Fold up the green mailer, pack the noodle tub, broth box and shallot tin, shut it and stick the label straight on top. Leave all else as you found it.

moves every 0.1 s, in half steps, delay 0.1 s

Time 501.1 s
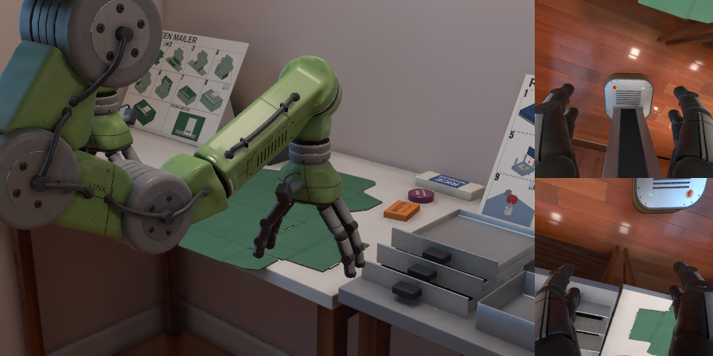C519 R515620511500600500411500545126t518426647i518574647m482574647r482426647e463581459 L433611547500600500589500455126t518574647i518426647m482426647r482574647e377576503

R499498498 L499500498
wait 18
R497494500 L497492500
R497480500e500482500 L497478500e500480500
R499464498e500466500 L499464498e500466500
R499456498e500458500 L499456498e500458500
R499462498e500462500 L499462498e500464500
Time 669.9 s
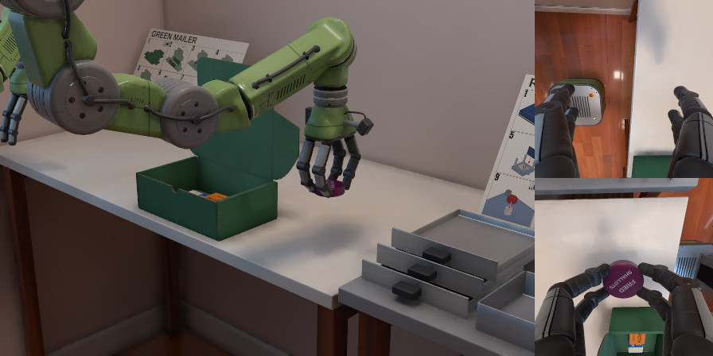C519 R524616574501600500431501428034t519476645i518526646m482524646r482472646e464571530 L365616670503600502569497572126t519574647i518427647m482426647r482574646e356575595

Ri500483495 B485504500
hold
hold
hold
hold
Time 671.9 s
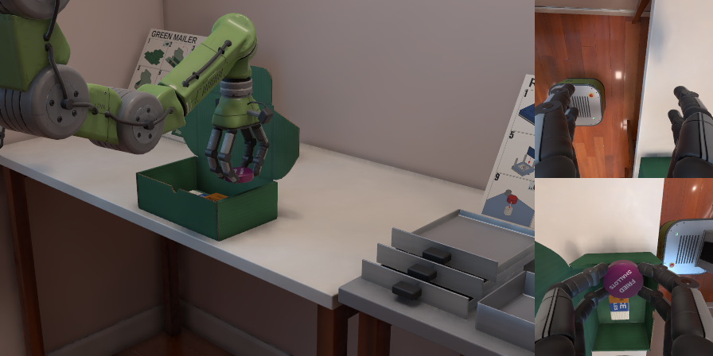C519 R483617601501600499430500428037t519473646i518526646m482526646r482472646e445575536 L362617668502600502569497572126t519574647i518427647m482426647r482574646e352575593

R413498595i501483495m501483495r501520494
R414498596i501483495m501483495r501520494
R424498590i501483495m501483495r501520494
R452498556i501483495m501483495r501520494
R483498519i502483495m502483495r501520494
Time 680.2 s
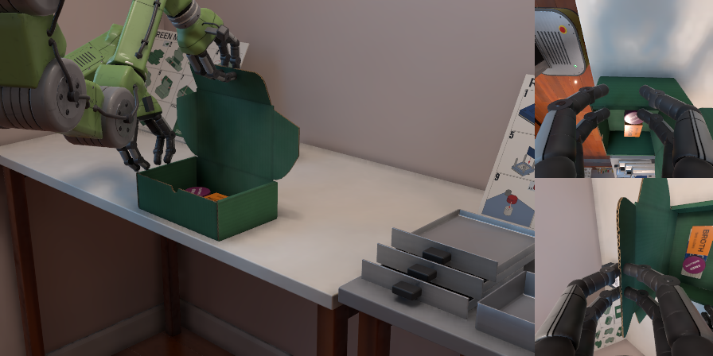C519 R479574628547574549449568447000t519494646i518506645m482506645r482493646e434575543 L437625640523595478570500572039t519527646i518472647m482473646r482527646e374581597

R485546483529502472500 Lm500499503r500505502
R488554489528500473500
R495558494528500473500 Lm500498503
R500558497528500473500 Lm500497502
R502554501528502473500r500542466
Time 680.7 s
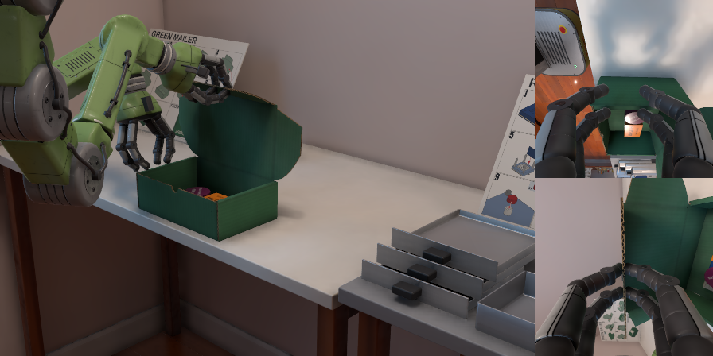C519 R476583625562544564469590468000t519495645i518506646m482506646r482495645e425591521 L437625640523595478570500572039t519527646i518472647m482474647r482528647e374581597

R505552504527502475500 Lm500496502
R506550505527500475500t500530479i500458465m500457465r500541467
R505538506519498482500
R504524505
hold
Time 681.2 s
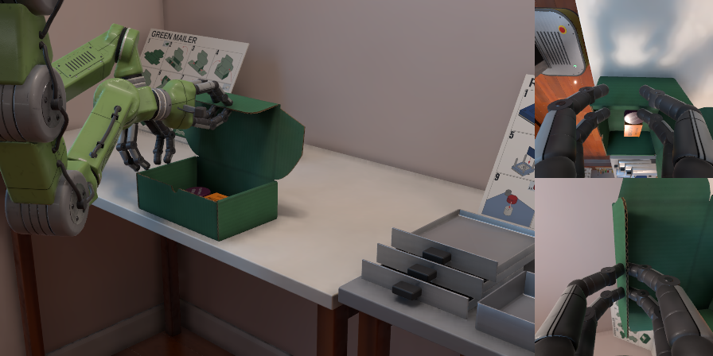C519 R476590625569516571489599488000t519496645i518507646m482507646r482495645e422598507 L437625640523595479570499572039t519527646i518472647m482473646r482527647e374581597

R503512502499500502500
Rt500529480i500457464m500456464r500540468 Lm500496502
hold
R503502502500500500500 Lr500506501
Lm500496503
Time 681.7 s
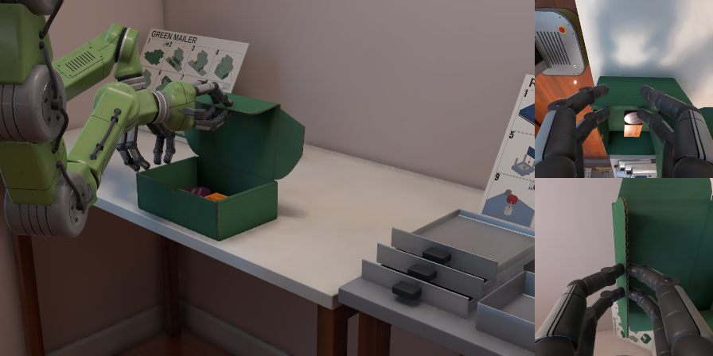C519 R476591625569515571490599489000t519495645i518507646m482507646r482495645e422598507 L437625640523595479569499572039t519527646i518472647m482473646r482527647e374581597

Lr500507502
Lm500495503
hold
R503502502500500500500
Ri500456463m500456463r500540469 Lr500507502
hold
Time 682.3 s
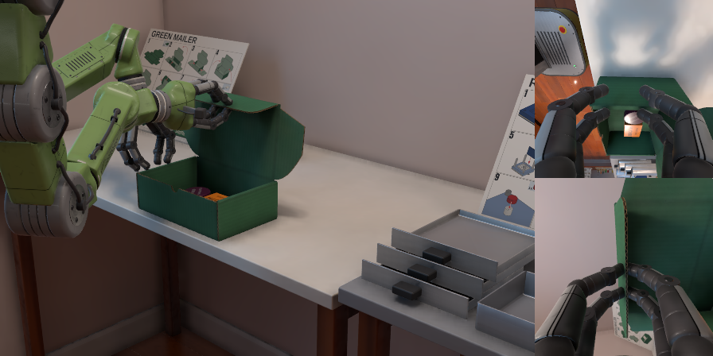C519 R476590625569514571491599490000t519496645i518507646m482507646r482495644e422598507 L437625640523595479570500572039t519527646i518472647m482473646r482527646e374581597

Rt500528480i500457463m500457463r500539469
Rt500525483i500460468m500460468r500536474 Lr500508502
Rt500511494i500480489m500480489r500518491 Lm500494503
Rt500498500i500501500m500501500r500499500
Rt500498500i500502500m500502500r500498500
Rt500498500i500503500m500502500r500498500
Rt500498500m500502500r500498500 Lr500509502
Rt500497500i500504500m500504500r500497500
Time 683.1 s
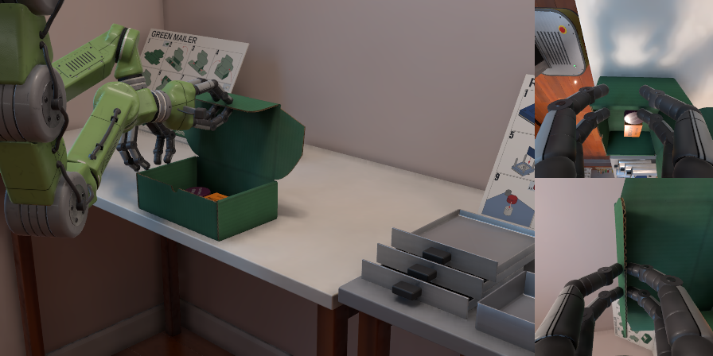C519 R476590625569514571490599490002t519492645i518510646m482510647r482492645e422598507 L437625640523595479570500572039t519527646i518472647m482473646r482527646e374581597

Rt500489500i500509500m500510500r500490500 Lm500493503
Rt500482501i500514500m500514500r500482501
Rt500480500i500514500m500514500r500480500
Rt500485500r500484500
Rt500496500r500490499 Lr500510502
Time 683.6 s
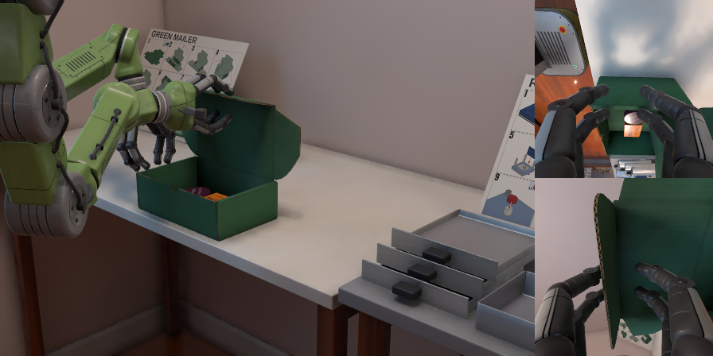C519 R476590625569514571490599490037t519471646i518524647m482524647r482471646e422598507 L437625640523595478570500572039t519527646i518472647m482473646r482527646e374581597

Rt500503501r500495500
Rt500501500i500496499m500496499r500502500
Rt500511497i500480494m500480494r500520496
Rt500523492i500465485m500464485r500538488
Rt500529489i500461479m500461479r500542482 Lr500511502
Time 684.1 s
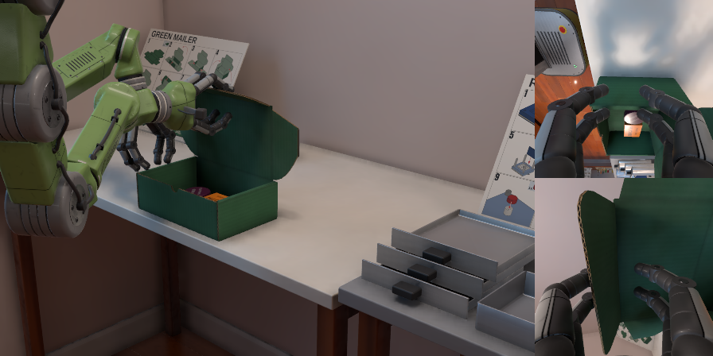C519 R476590625569514571490599490026t519474645i518516644m482516644r482474645e422598507 L437625640523595478570500572039t519527646i518472647m482473646r482527646e374581597

Rt500514494i500481490m500481490r500524490 Lm500492503
R500506500t500507499i500493500m500492499r500515496 Lm500492504
R483506472496500505500t500501502i500501504m500500503r500507500
R464506432t500498503i500504505m500504504r500502502 Li500501500m500494503r500507502
R484502402t500496502i500506503m500505503r500499501 L498492496m500497502r500503501
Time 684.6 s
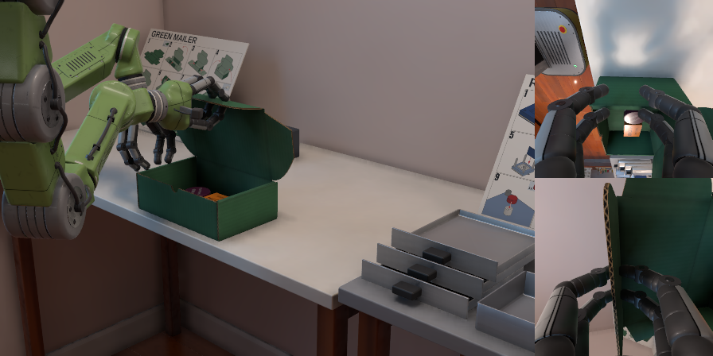C519 R472590619568516571488599489001t518485644i518502641m482502641r482486643e421598500 L437625640523595478569500572039t519527646i518472647m482472647r482529647e374581597

R528498393t500495502i500506503m500506503r500496502 L496444495r500502501
R562494409492498511500t500499501i500504503m500504503r500500501 L495404504504502498500m500500499r500499500
R573490430483494525500t500500501i500503503m500503503r500501501 L483396515503502492500m500503498r500496499
R577484448478490539500i500502502m500502502r500501500 L474402528501500488500
R581478456471486551500t500499501i500511502m500511502r500499501 L472404544500500487500r500497499
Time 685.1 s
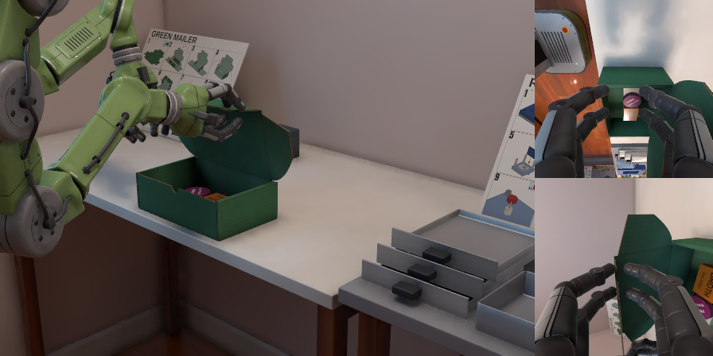C519 R484589599563530571476595480010t518482646i518508645m482508645r482482646e416596487 L435607642525595480570497572038t519527646i518473647m482472647r482529647e374575598

R582474462466480557500t500493501i500516501m500516501r500493500 L484406558499502484500m500501500
R577474468465478559500t500491501i500516501m500517501r500490501 L514416564499502479500
R569478475464478561500i500511500r500492500 L544434564500502477500
R558486489463480562500r500496500 L567470567501502483500
R548494509463480562500 L574500561500500490500
